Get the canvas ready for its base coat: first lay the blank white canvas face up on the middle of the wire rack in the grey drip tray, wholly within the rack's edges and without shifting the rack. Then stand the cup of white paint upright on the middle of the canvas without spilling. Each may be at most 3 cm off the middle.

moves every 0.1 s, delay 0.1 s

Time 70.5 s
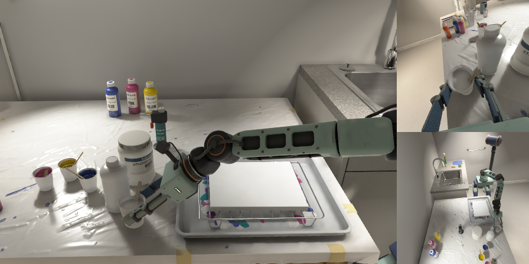C530 R459644407424564504506500600058e591575374

R505495501
R510489502
R516483503
R520481505
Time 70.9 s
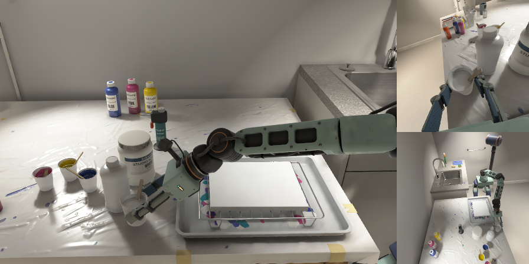C530 R460643408423564504506500600058e592572373

R525480507500501500500
R530481510e517472489
R535485513500502500500e518473489
R538490516500503499500e518475491
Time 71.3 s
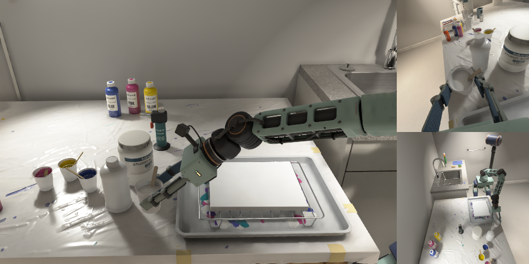C530 R472634411423564505507500600058e599560369

R541494518500503499500e518477492
R543497519500503500500
R544499521500504500500
R544500521500504499500
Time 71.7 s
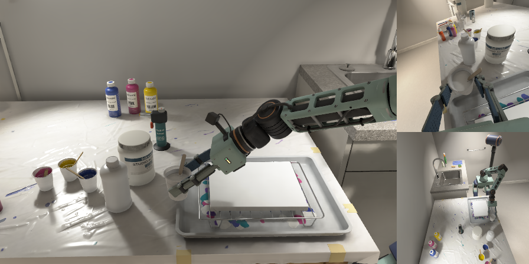C530 R489631418423564508511501599058e607549365

R544500521501504499500
R544499521501504500500e514489492
R544499520500504500500e513490493
R543500521500504499500e512490496
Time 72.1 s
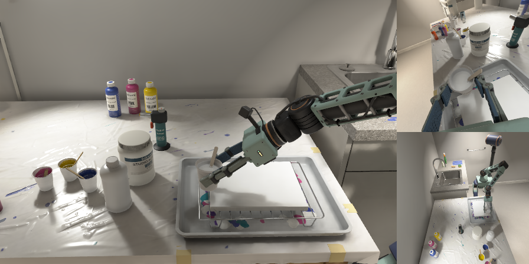C530 R509630427424564513517500599058e614543362

R542501520500503499500e510492498
R539502518500503500500
R535504516
R529506513500502499500
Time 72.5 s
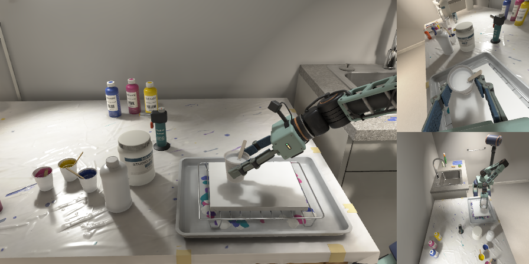C530 R527631435425564516522501598058e618540360

R522509509
R516511506
R511512505
R506511503
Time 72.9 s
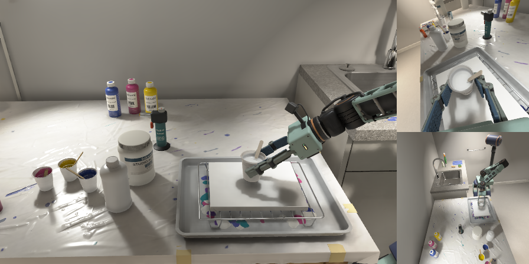C530 R538635440425564518523501597058e618540361

R502509501
R501508500
R500505500
R500503500
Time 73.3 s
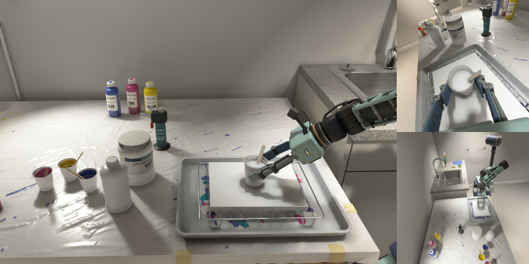C530 R539639440426564518523500597058e615543360

hold
R500503499500500500540
R500503499500500500540
R500501500500500500539
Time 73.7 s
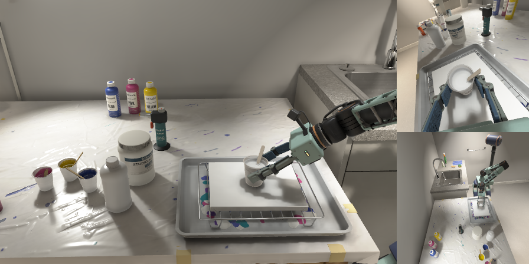C530 R539639440425564518523500597059e614544360

hold
hold
hold
hold
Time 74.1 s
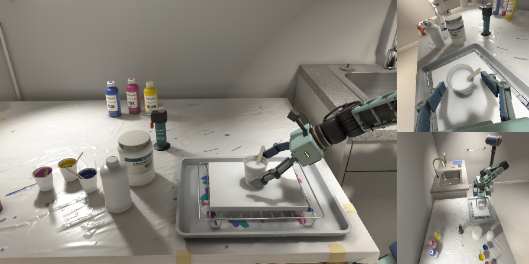C530 R539640440425564518523500597100e614544360

hold
R503496499
R508492498
R512486497
R515482496
